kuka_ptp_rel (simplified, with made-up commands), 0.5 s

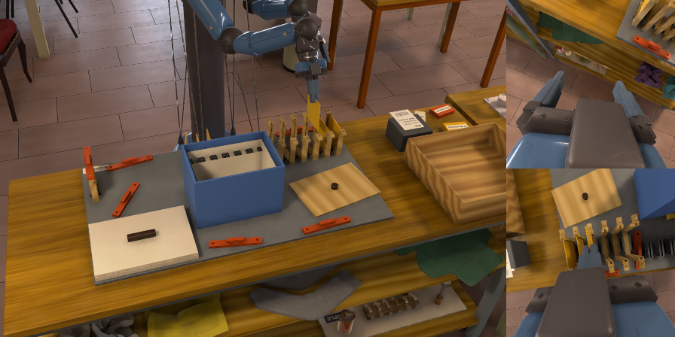R joints -25 36 84 -20 -95 34, 680 -21 221, 50 -14 -85, -27 -96 0, 2. L joints 0 -28 142 0 -74 0, 392 216 142, 64 0 -77, 0 -100 0, 94. Torso joints 692. Base. Camera 1832 -1006 1200, -64 42 -65, 53 85 2

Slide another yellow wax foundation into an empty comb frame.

R: PTP_REL {A1 0.84, A2 1.13, A3 -3.26, A4 2.10, A5 -0.14, A6 0.20}
R: GRIP(3.0)
L: PTP_REL {A1 -0.01, A2 0.05, A3 -0.03, A4 -0.01, A5 -0.03, A6 0.01}
